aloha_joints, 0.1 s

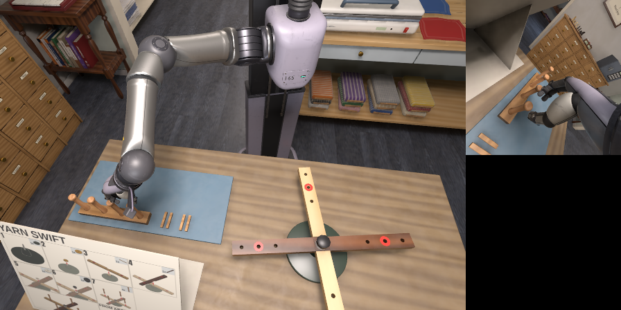R joints 134 61 25 73 -99 -85 110, 459 -542 147, 0 0 -100, -29 -96 0, 33, tips 13 16 104, 20 62 105, 5 62 105, -9 34 56. Torso joints 775. Base. Camera 771 -258 756, -56 3 -83, 11 99 -5
[2.345, 1.065, 0.431, 1.266, -1.726, -1.477, 1.914, 0.41, 0.013, 0.016, 0.104, 0.020, 0.062, 0.105, 0.005, 0.062, 0.105, -0.009, 0.034, 0.056, 0.775, 0.000, 0.000, 0.000]

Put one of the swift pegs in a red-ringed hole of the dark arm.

[2.273, 1.056, 0.429, 1.250, -1.717, -1.417, 1.944, 0.41, 0.013, 0.016, 0.105, 0.019, 0.062, 0.105, 0.005, 0.062, 0.106, -0.009, 0.034, 0.056, 0.775, 0.000, 0.000, -0.001]
